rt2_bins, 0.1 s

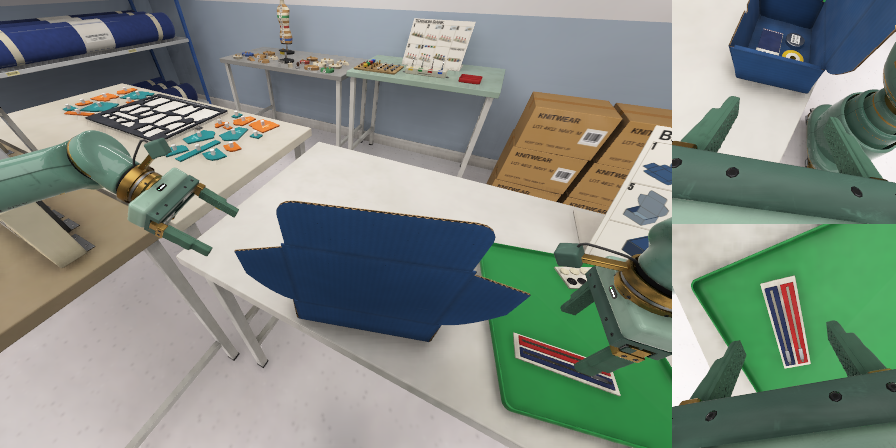R 394 -334 897, 0 0 -100, 97 -26 0, 86. L 487 265 957, -5 -82 -57, -100 6 1, 89. Base. Head 7 44. Camera 186 11 1288, 71 9 -69, 13 -99 0

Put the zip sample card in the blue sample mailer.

0 127 123 114 128 128 127 62 128 128 128 128 128 128 48 128 128 128 128 128
